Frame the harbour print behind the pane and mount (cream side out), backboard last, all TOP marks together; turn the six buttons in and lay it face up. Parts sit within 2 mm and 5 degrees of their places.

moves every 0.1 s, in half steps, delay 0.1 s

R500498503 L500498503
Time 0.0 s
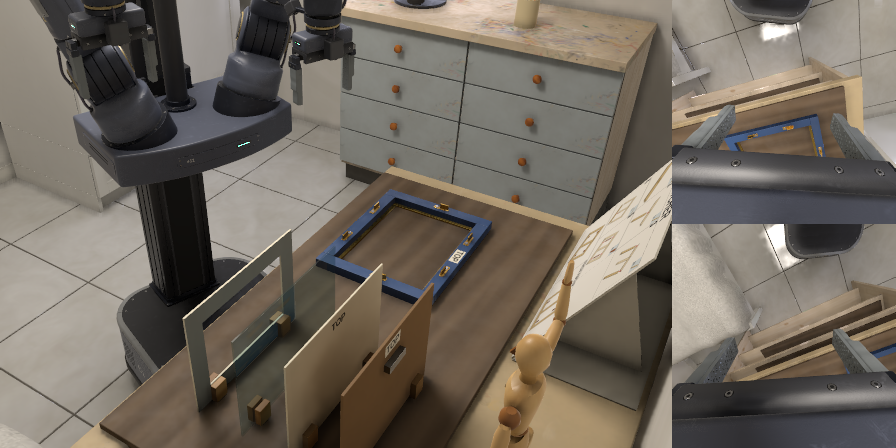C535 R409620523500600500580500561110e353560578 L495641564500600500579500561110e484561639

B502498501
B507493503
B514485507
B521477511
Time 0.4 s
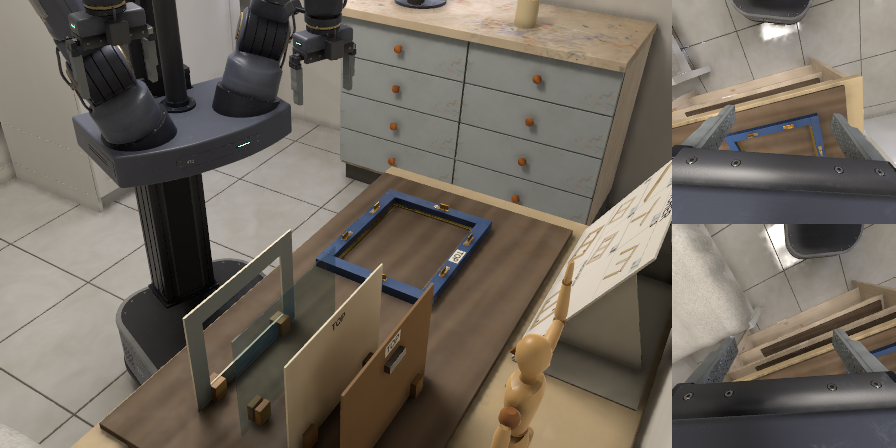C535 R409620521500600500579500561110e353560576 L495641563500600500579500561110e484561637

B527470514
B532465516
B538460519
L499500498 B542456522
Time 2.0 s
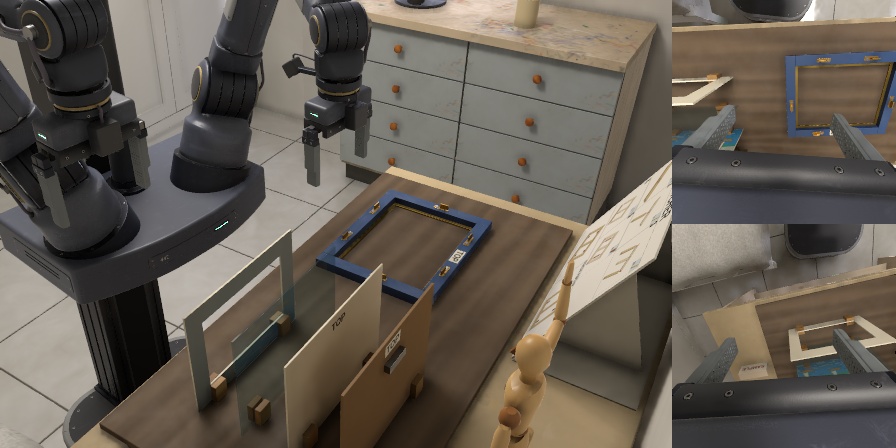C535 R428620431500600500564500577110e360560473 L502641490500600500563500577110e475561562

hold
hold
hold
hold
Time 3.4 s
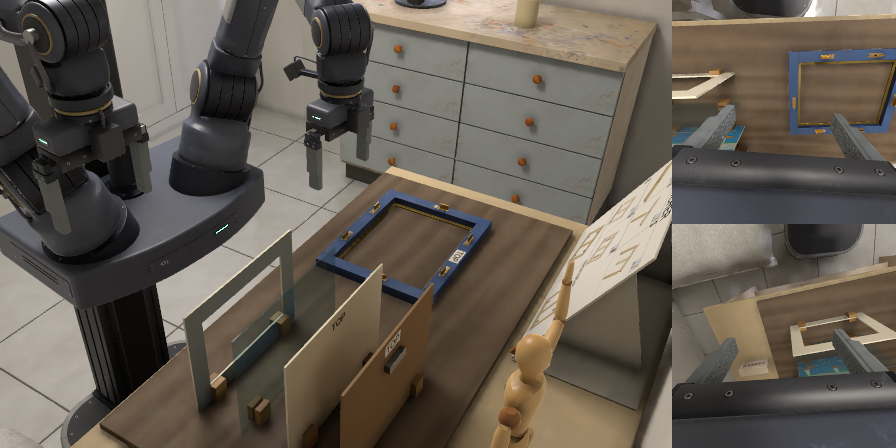C535 R429620429500600500563500578110e361560469 L503641489500600500563500578110e475561559

E518557
hold
hold
hold
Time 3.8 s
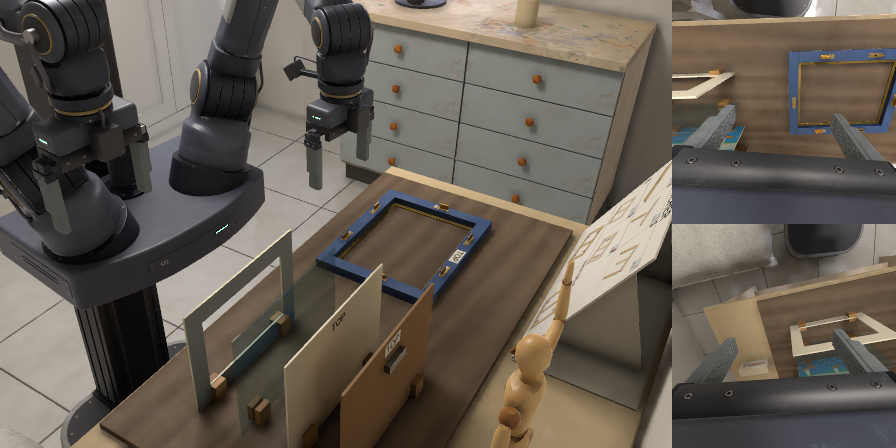C535 R429620429500600500563500578110e361560469 L503641489500600500563500578110e475561559

hold
hold
hold
R505502507507500495500 L500502496493506498460
R511506513515498488500 L502508489484512497460
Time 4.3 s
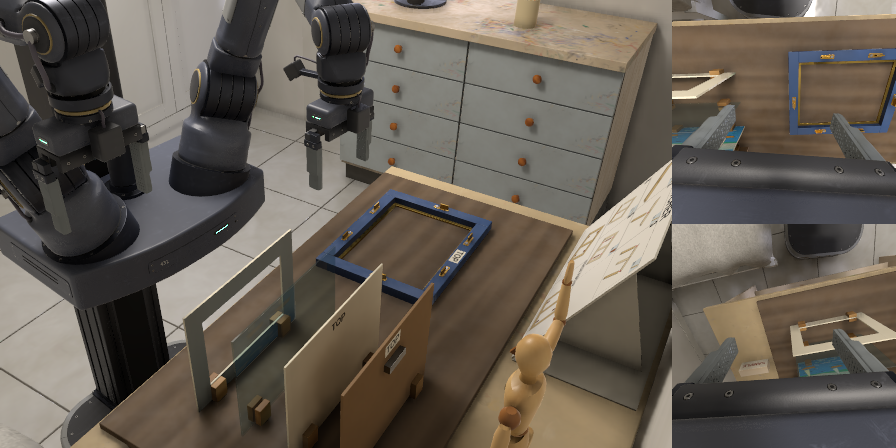C535 R429620429500600500563499578110e361560469 L503641489500600500563500578110e475561559

R518510519522496483500 L502514482475522496460
R522510524527496481500 L504518475468530495500
R524510525531496480500 L505522468459534494460
R524510523528496479500 L505522466455538493460
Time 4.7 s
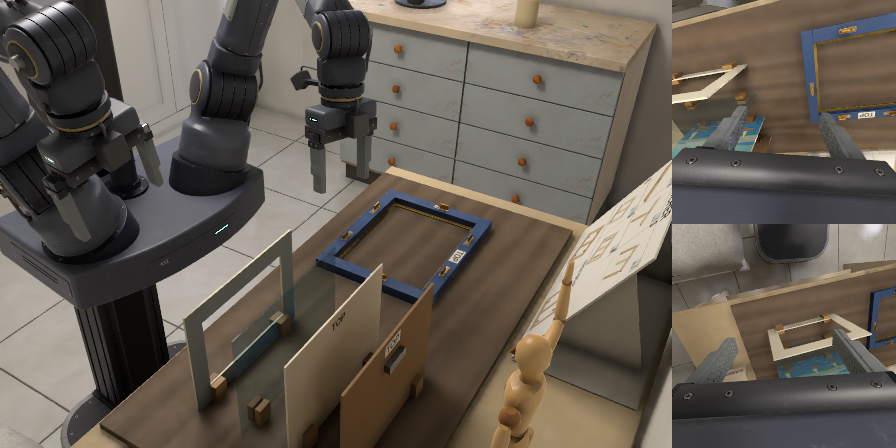C535 R433622433512598518560478577110e362560468 L504645484501598480576512564076e475561563

R524510523528496479500 L502522465452540492471
R522508524528498479500 L502520465452540492500
R523508521528498479500 L502522465454540491500
R524508523528496479500 L503522467454540491500
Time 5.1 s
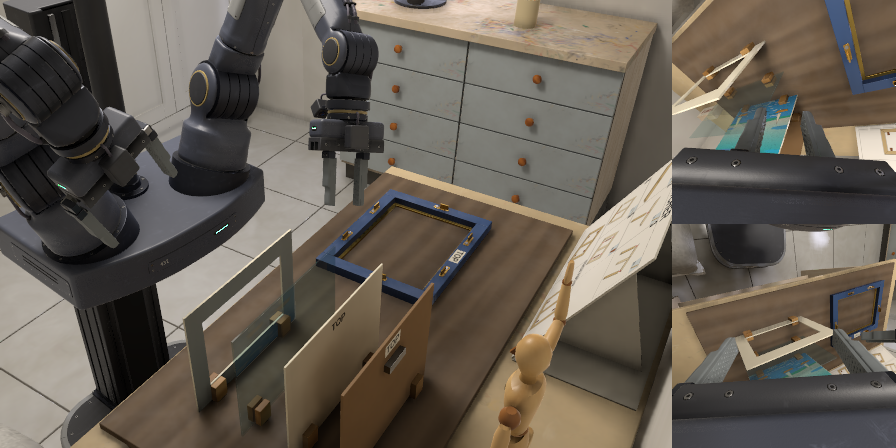C535 R438625437526589539553454571110e364560465 L504650476496585448591524532040e479562569

R521508522528496479500 L501520468454540491500
R521506522528496479500 L500518470454542491500
R521506522528496479500 L500518470452542492500
R521506522530496478500 L500518470450542493500
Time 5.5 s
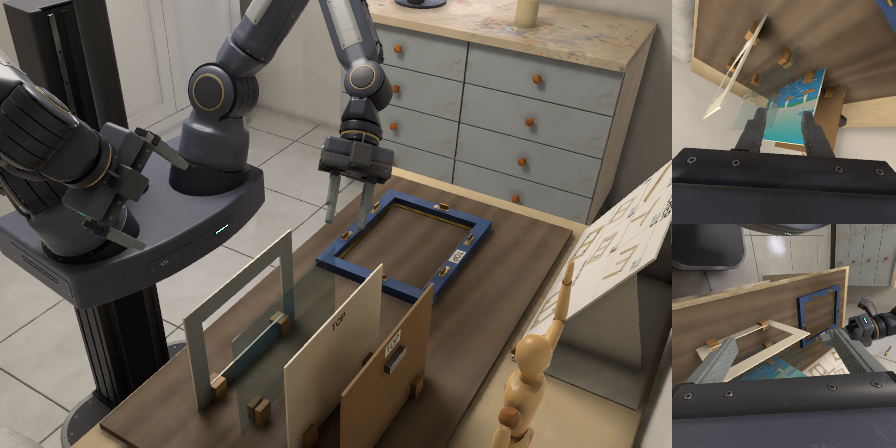C535 R443626441537573557541432560110e367561461 L504654469481565427597523495040e493570573

R521504522529498481500 L500514472452540492500
R518504521529498481500 L499514475452540492500
R514504516523496483500 L499514479457536493500
R510504511517498487500 L498514482463530492500
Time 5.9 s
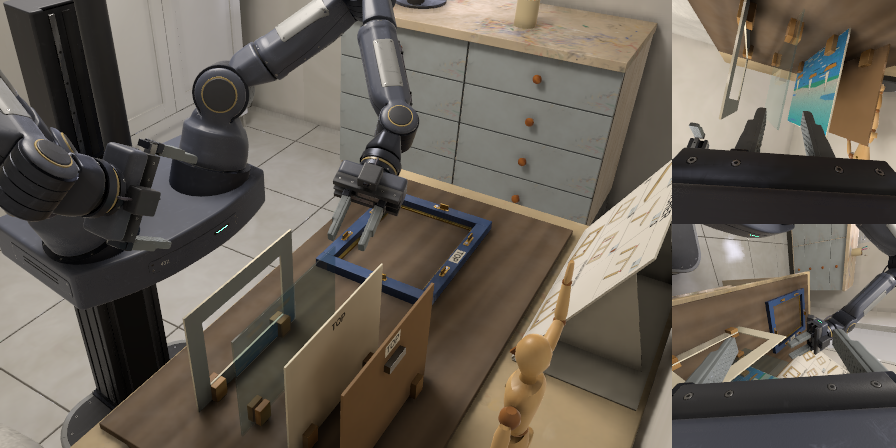C535 R448628446545553571529415545110e370563455 L505658462460539417592511461040e515594579

R505500507508500493500 L495510487475522495500
L495508493482516496500
hold
hold
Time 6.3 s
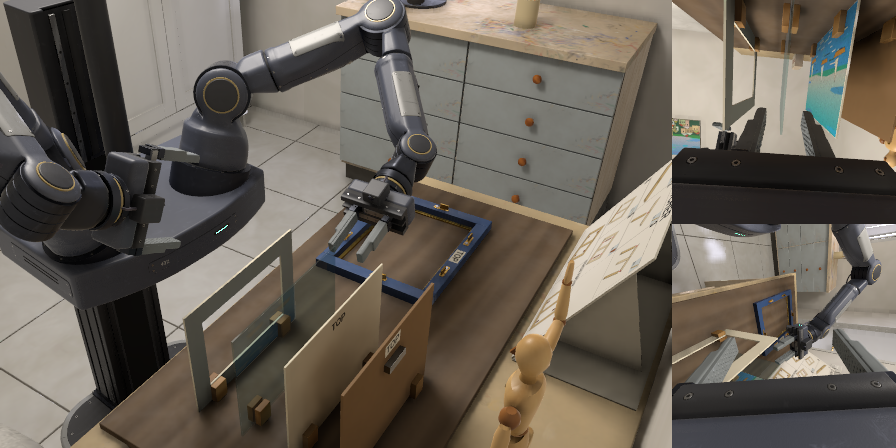C535 R449628447547547574525412540110e372564452 L505660460449526418585500447040e524611578

hold
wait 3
R497498503 L498496501
hold
hold
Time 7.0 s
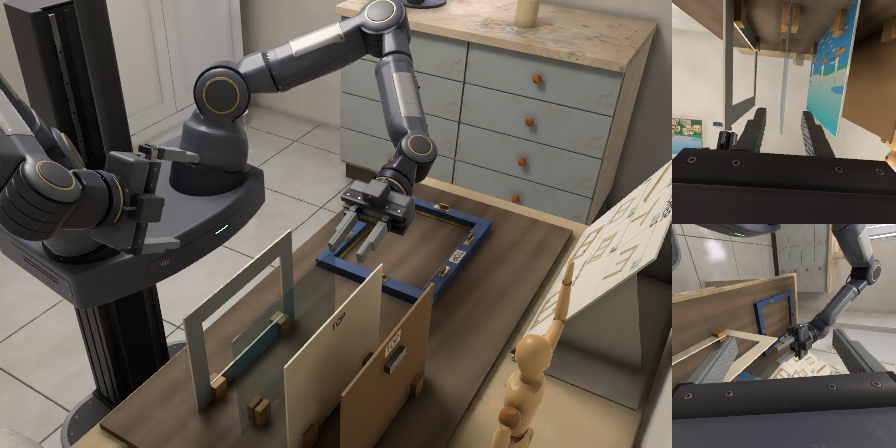C535 R449628447547547574525412540110e372564452 L505660460449526418585500447040e524611578

hold
L487504483
L474510465
L468514454
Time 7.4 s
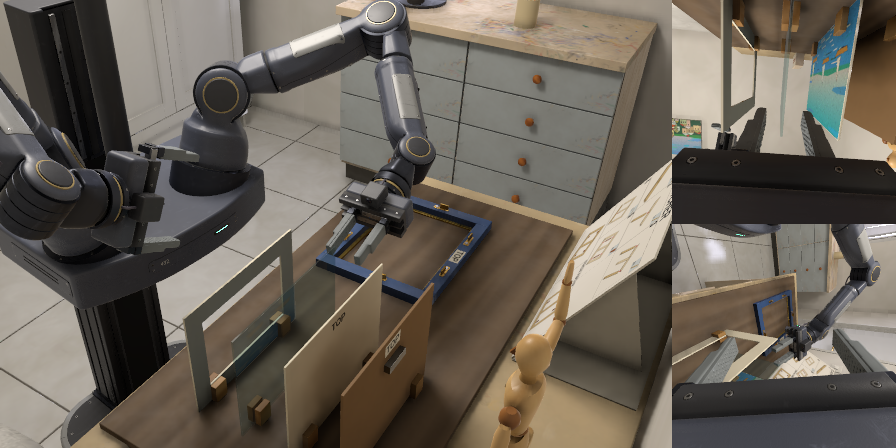C535 R449628447547547574525412540110e372564452 L503661457449526418585500447040e524612577

L467516452500500500488
L469514456
L476510464500500500460
L486506480
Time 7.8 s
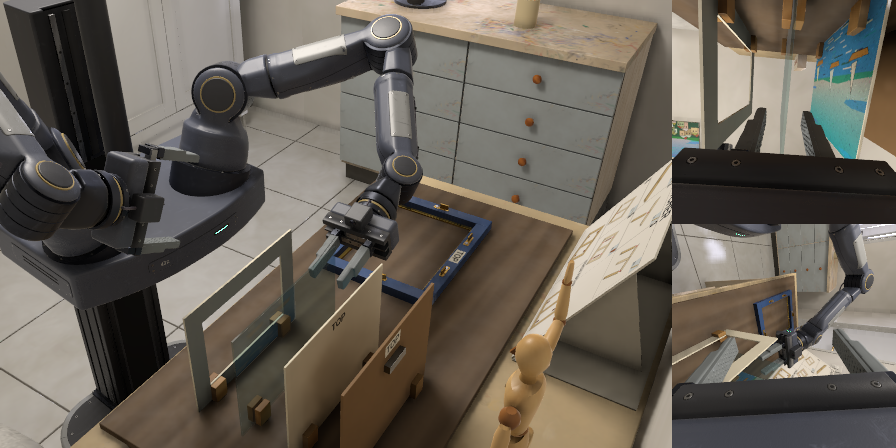C535 R449628447547547574525412540110e372564452 L497664447449526418585500447033e527616568

L493502494
hold
L500492504
L503472509
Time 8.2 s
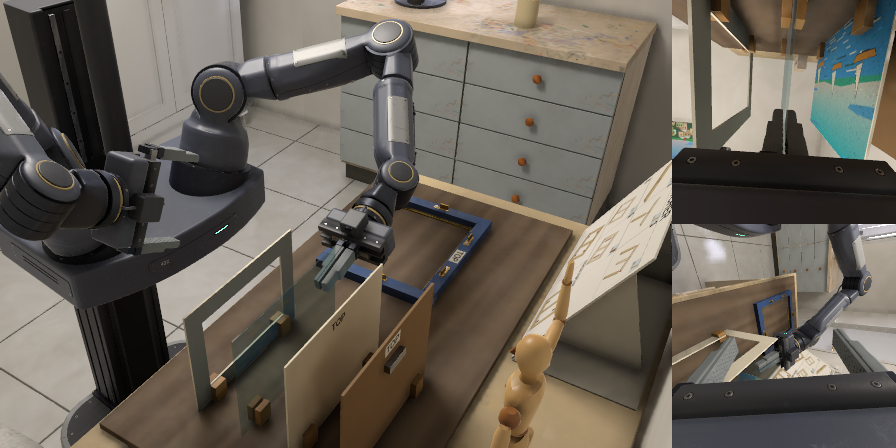C535 R449628447547547574525412540110e372564452 L496665446449526418585500447003e527618565

L509448518
L518426532507500495500
L528414547517500489500
L536408561530500483500
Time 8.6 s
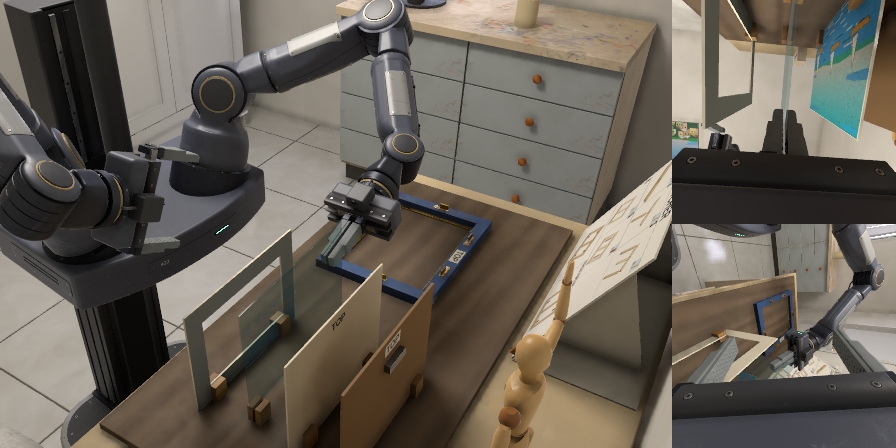C535 R449628447547547574525412540110e372564452 L499653450450531419585500447003e524608569

L540412568538500482500
L546418573544498481500
L545430569546494485500
L544442567549490488500
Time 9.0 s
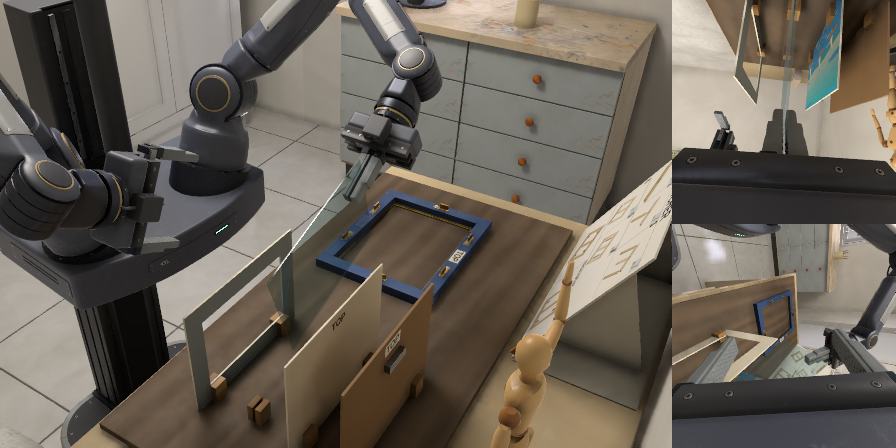C535 R449628447547547574525412540110e372564452 L508636465456560433586504448002e505580573

L540456562548488493500
L538466556547484495500
L537474554547482495500
L533484550545480496500
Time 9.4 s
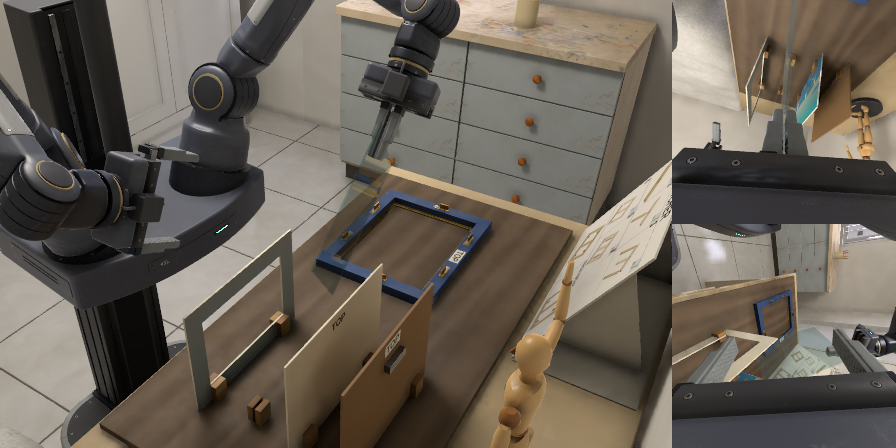C535 R449628447547547574525412540110e372564452 L516627478466582455591516461002e495571571

L531490548545478496500
L529498545543474495500
L529504543542472493500
L527508539542472493500
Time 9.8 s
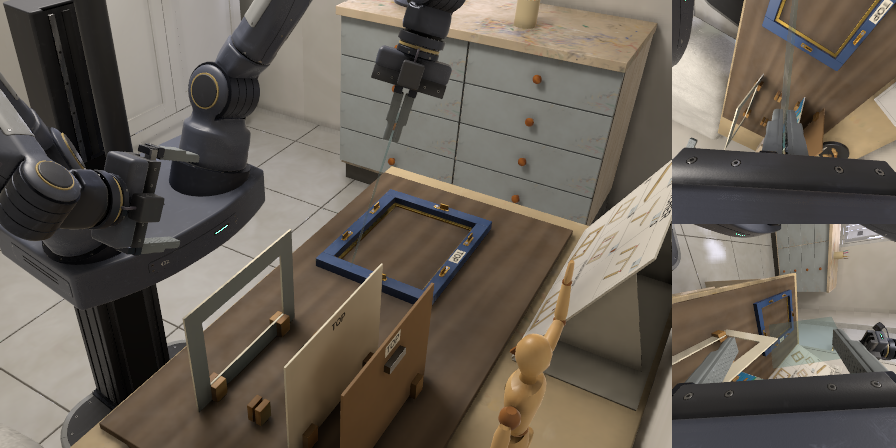C535 R449628447547547574525412540110e372564452 L523625487475594479596522484002e493570566

L527510537541472491500
L525514533538470488500
L523516532538468486500
L522516530538466486500
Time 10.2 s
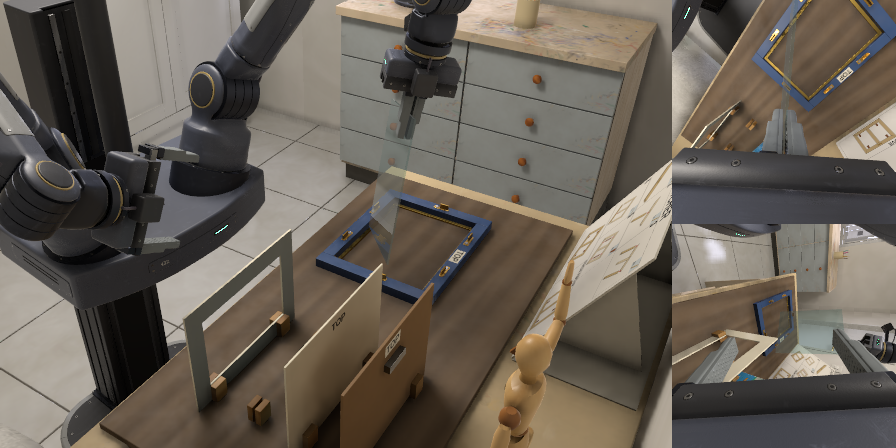C535 R449628447547547574525412540110e372564452 L529628495484599503598515511002e493571559

L521514528535468485500
L520512525532468482500
L517510523531466480500
L516510520530466478500
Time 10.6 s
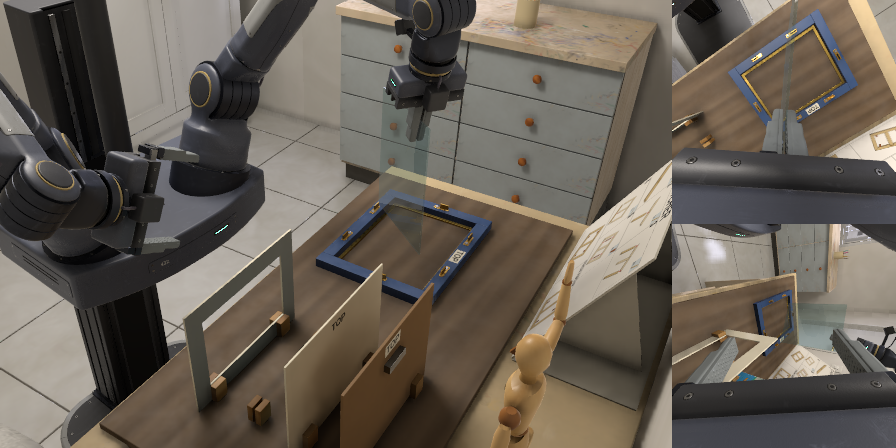C535 R449628447547547574525412540110e372564452 L533631500493596526593497537002e493572551

L517512517529466474500
L516516515526468473500
L516524513526468471500
L513534512523468470500
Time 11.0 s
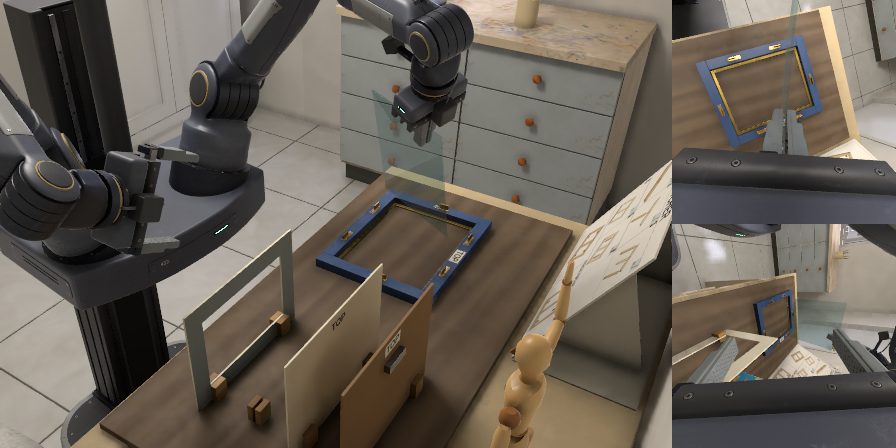C535 R449628447547547574525412540110e372564452 L537635504501590545578471556002e493574543

L512542510522468468500
L512548508522470468500
L511550507521472469500
L508542505516476475500
